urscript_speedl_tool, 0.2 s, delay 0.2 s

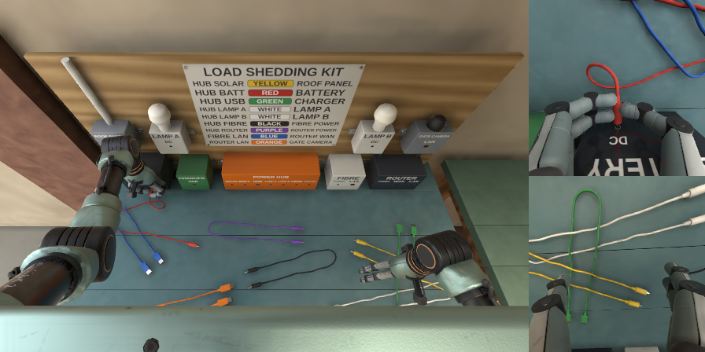R 342 739 139, 0 100 0, -100 0 0, 126, tips 0 -75 146, 12 74 147, -12 74 147. L -378 782 409, 0 100 -4, -100 0 7, 3, tips 0 11 128, 12 -8 130, -12 -10 130. Base. Head 0 58. Camera 817, 0 85 52, 100 0 0

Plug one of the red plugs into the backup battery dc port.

speedl(in_tool([0.002, 0.000, -0.001, 0.00, 0.00, 0.00]), a=5) # right
rq_move(0) # right
set_thumb([0.000, 0.000, 0.000]) # right
set_index([0.000, 0.000, 0.000]) # right
set_middle([0.000, 0.000, 0.000]) # right
speedl(in_tool([-0.048, 0.001, -0.006, 0.00, 0.00, 0.00]), a=5) # left
rq_move(255) # left
set_thumb([0.000, 0.000, 0.000]) # left
set_index([0.000, 0.000, 0.000]) # left
set_middle([0.000, 0.000, 0.000]) # left
set_base([0.000, 0.000, 0.00])
set_head([0.00, 0.00])
